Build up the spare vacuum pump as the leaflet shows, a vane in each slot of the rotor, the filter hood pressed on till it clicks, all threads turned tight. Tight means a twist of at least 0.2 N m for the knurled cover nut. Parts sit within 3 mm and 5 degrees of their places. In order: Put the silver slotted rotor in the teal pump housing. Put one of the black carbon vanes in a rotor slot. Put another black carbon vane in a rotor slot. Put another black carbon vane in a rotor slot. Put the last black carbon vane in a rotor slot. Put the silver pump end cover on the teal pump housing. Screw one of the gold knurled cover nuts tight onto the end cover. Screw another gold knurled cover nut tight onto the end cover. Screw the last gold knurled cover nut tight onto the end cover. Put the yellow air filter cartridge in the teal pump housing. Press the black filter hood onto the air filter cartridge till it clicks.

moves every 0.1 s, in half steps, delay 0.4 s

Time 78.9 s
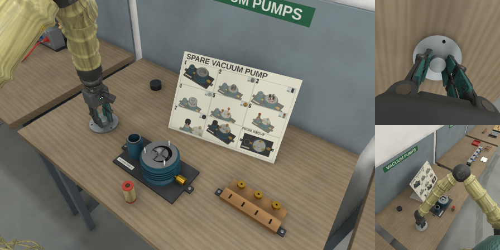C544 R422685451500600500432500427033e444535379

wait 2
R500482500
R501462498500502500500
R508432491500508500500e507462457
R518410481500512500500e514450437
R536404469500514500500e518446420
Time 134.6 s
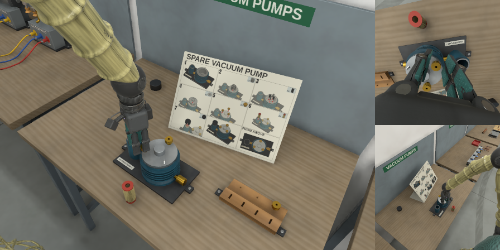C544 R468655392500600500454500589040e434498334

R601496469500488500500e560528451
R599502468498488499500e556532460
R599504468498488499500
R601506469501488498500
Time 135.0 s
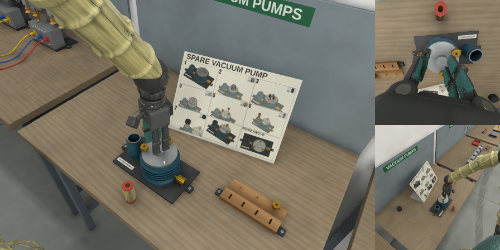C544 R485648386500600500447500585040e440498323

R601508469501488498500
R599512468500488500500
R598514469499488497500
R598518469499488497500e550548473
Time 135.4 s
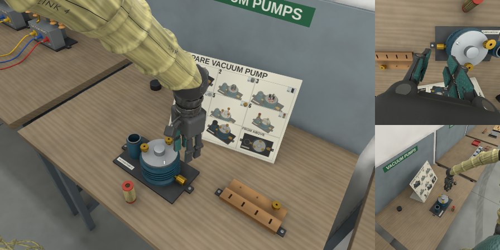C544 R507649379499600500440500580040e454505313

R595520470500488500500e552554473
R598522469501488498500e551556479
R597528471499488497500e547558484
R594534472499488497500e548562489
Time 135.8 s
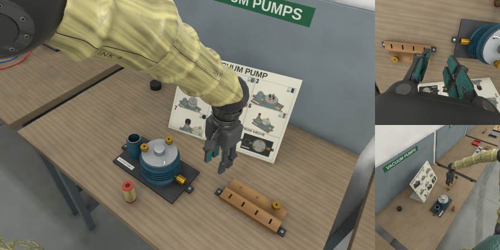C544 R529652372500600500433500574040e465515306

R590538474501488498500e546564492
R583546474501488498500e546568497
R575554478501490498500e543570500
R556556485501492498500
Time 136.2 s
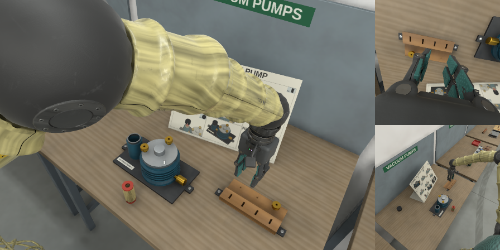C544 R551658365499600500426500568040e477528300

R536554493501494498500
R517542497
R504530501
R499516502
